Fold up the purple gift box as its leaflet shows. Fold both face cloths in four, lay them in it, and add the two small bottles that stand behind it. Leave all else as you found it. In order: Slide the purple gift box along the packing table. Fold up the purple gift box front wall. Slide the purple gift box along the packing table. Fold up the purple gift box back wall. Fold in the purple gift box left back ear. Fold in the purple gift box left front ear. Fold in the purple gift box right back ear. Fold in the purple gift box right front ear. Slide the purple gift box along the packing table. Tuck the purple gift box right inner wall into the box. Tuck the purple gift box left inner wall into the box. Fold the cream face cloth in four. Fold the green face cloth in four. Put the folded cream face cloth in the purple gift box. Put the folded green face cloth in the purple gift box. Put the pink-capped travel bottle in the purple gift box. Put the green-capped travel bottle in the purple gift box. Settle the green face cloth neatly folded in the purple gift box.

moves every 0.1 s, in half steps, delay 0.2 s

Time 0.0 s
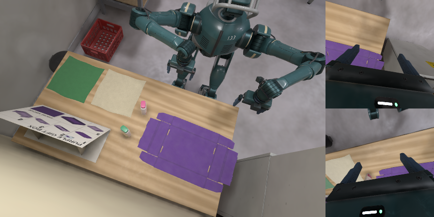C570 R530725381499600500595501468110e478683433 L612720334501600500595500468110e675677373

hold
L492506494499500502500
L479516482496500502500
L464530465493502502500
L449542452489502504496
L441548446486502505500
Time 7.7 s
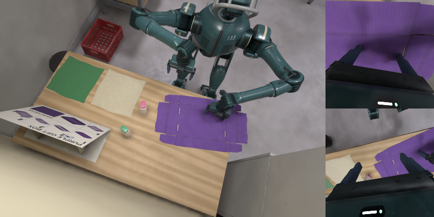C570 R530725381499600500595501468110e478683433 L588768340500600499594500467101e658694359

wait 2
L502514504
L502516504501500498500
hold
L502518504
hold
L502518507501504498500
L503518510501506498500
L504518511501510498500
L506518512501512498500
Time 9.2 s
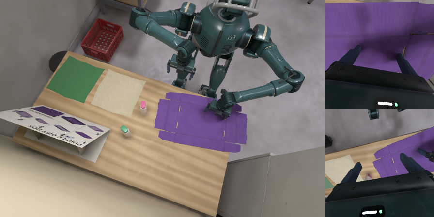C570 R530725382499600500595501468110e478683433 L588768342500600498591500459101e659694359

L507518510503512500500
L508518509501512498500
L508518509501510498500
L508518509502508497500
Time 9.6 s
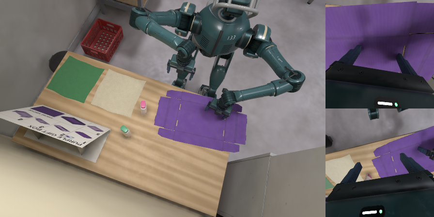C570 R530725382499600500595501468110e478683433 L588768343499600498588500453101e660694360

L507520508504508498500
hold
L506518505
L506518505501502498500
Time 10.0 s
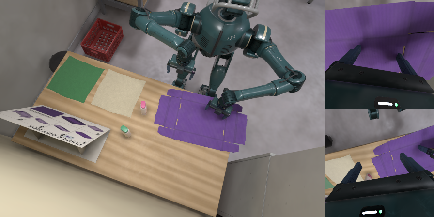C570 R530725382499600500595501468110e478683433 L589768344499600499586500449101e660694360

hold
hold
L505506504502498497500
L505494504502490497500
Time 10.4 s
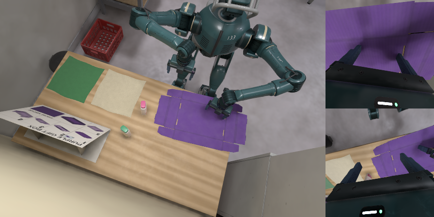C570 R530725382499600500595501468110e478683433 L589768344499600498586500449101e660694360

L506488502501480498500
L506488502501470498500
L506492502501468498500
L504496501501472498500
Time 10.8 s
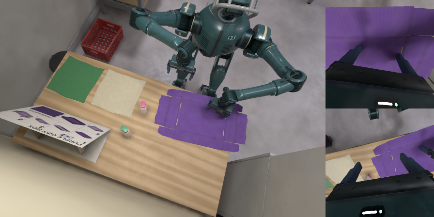C570 R530725381499600500595501468110e478683433 L590766344501600499591499458101e661694360

L503496502503480500500
L502498501502486501500
L500498500500492500500
hold
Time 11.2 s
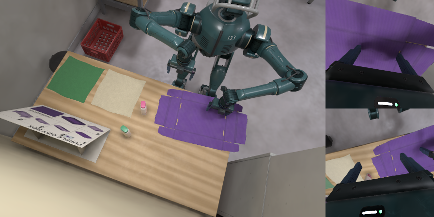C570 R530725381499600500595501468110e478683433 L591765345501600501597499476101e661693360

hold
hold
B504500500
B516500500
B531500500
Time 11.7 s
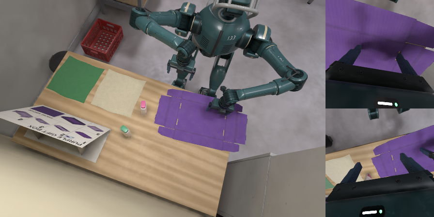C570 R530725381499600500595501468110e478683432 L591765345502600501597499478101e661692360

B538500500
B533500500
B517500500
hold
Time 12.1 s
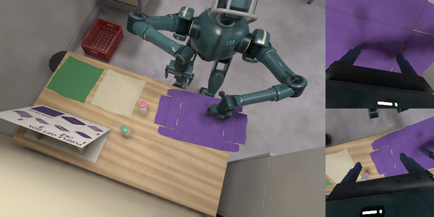C570 R527725371499600500595501468110e474683423 L587765335502600501597499478101e658692350

hold
hold
hold
hold
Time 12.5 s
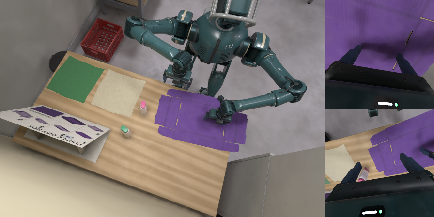C570 R525725367499600500595501468110e473683419 L586765331502600501597499478101e656692346

hold
R503504500500508500500
R507510500500516500500
R512518501500526500500 L500502500
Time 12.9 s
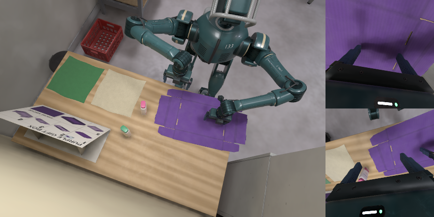C570 R525725367499600500594501467110e473683419 L586765331502600501597499478101e656692346

R513522500498534499500
R514524498498536499500
R516524499498536499500 L498502499
R514524501498538499500
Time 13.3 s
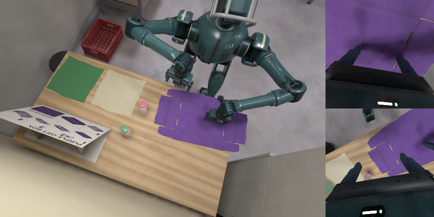C570 R528729367500600499586500448110e473683418 L586765331502600501597499478101e656693346

R514524501498538499500 L500502500
R514524501500536500500e508492496 L500502500
R516522499500536500500 L500504500499500502500
R516522499498536499500
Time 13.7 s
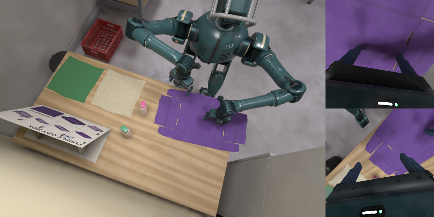C570 R531734367500600499568499427110e474683417 L586765331502600501597499477101e656693346

R516524499498536499500 L500502500
R514524501498536499500
R514524501498538499500 L500502497
R514522501498538499500
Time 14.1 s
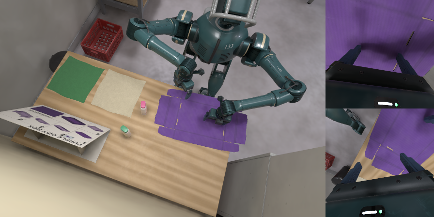C570 R534739367500600498547498411110e476682416 L586766331501600500597499478101e656693346

R514524501498536499500 L500502500
R516524499498536499500e512492491 L500502500
R514524501500536500500e512490491 L500502500
R516522499500536500500e513492490 L500502500
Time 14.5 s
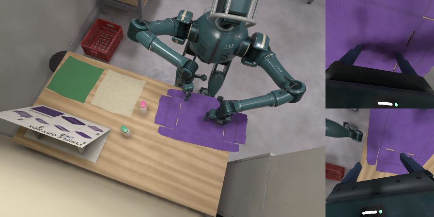C570 R537744368500600497521497402110e477681414 L586766330501600500597499477101e656693346

R516524499498538499500 L500502500
R518532499498538499500 L498502499
R522540497498534499500 L498502499
R528554493498524499500 L500502500499498502500
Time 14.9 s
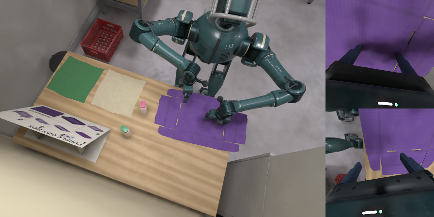C570 R541749367499600496493496400110e480680411 L586767330501600500597499478101e656693346

R532562491500512500500 L500502500
R526554492500504500500
R518538493
R510520497
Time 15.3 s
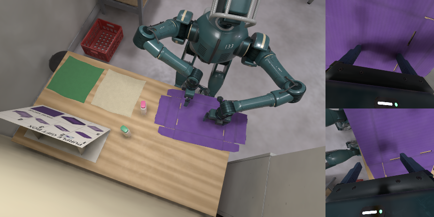C570 R547762366499600496478496403110e486683403 L585767330500600500598500478101e656694346

R503506500
hold
hold
hold
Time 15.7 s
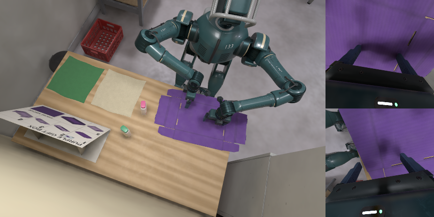C570 R548764366499600496478495403110e487684402 L585767330500600500598500478101e656694346

L501506498
L501512498
L500514500
L500518500
L500520500
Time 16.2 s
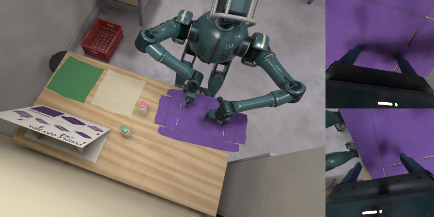C570 R548764366499600495478495402110e487684402 L585768330500600500598500478101e656694346

hold
L500522500
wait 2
R500502497
R500506497
R500510497
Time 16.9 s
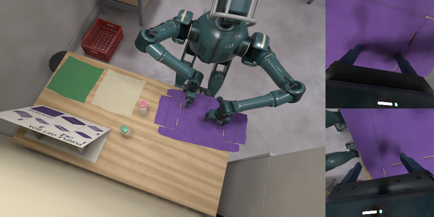C570 R548764366499600495478495402110e487684402 L585768330500600499598499478101e656694346

R500510497
R498510499
R498508499
hold
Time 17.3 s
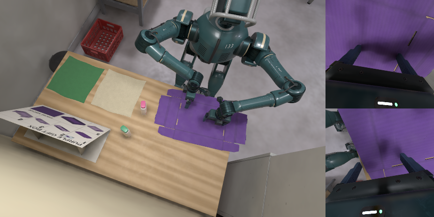C570 R548766366499600495478495402110e487685401 L585768330500600499598499478101e656694346

R500504497e503494500
hold
R501504498
hold
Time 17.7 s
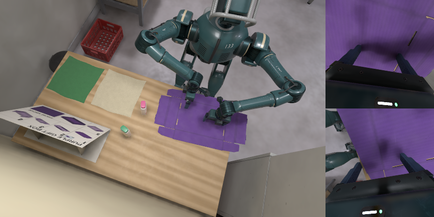C570 R548767366499600495478495402110e487685401 L585768330500600499598499478101e656694346

R500504497
hold
R498504499
hold
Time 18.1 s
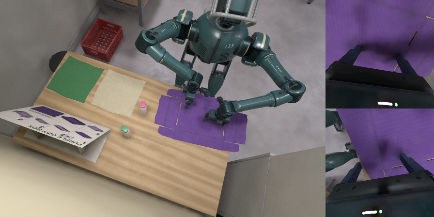C570 R548767366499600495478495402110e487685401 L585768330500600499598499478101e656694346

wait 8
R500502497
R501502496
hold
R499502494
hold
